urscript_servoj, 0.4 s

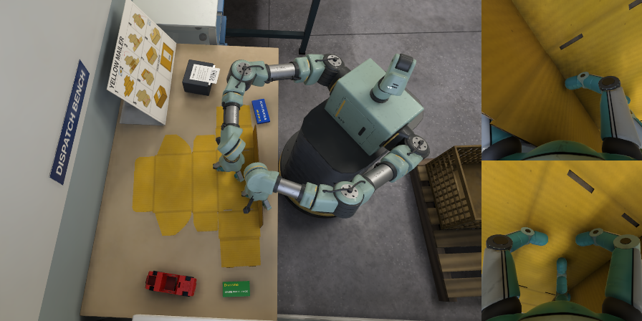R joints 105 28 -100 81 -112 108 52, 566 -157 2, 1 0 -100, -83 56 0, 47, tips 0 -31 133, 27 16 132, -27 16 132. L joints 107 3 -103 63 -104 111 -13, 551 -6 16, -6 5 -100, 82 -57 -8, 24, tips 0 15 133, 29 -17 134, -10 -7 133. Torso joints 133. Base. Camera 816 203 1278, -22 -27 -94, -80 61 1
servoj([1.8249, 0.4806, -1.7422, 1.4111, -1.9462, 1.8797, 0.9072]) # right
rq_move(171) # right
set_thumb([0.000, -0.031, 0.133]) # right
set_index([0.027, 0.016, 0.132]) # right
set_middle([-0.027, 0.016, 0.132]) # right
servoj([1.8630, 0.0465, -1.7955, 1.1035, -1.8192, 1.9413, -0.2203]) # left
rq_move(212) # left
set_thumb([0.000, 0.015, 0.133]) # left
set_index([0.029, -0.017, 0.134]) # left
set_middle([-0.010, -0.007, 0.133]) # left
set_torso([0.133])
set_base([0.000, 0.000, 0.0000])

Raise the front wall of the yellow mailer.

servoj([1.8018, 0.4805, -1.7466, 1.4122, -1.9512, 1.8636, 0.9140]) # right
rq_move(151) # right
set_thumb([0.000, -0.033, 0.134]) # right
set_index([0.032, 0.019, 0.137]) # right
set_middle([-0.033, 0.022, 0.137]) # right
servoj([1.8280, 0.0389, -1.8055, 1.0963, -1.8278, 1.9178, -0.2071]) # left
rq_move(220) # left
set_thumb([0.000, 0.008, 0.133]) # left
set_middle([-0.009, -0.005, 0.133]) # left
set_base([0.000, 0.000, -0.0002])
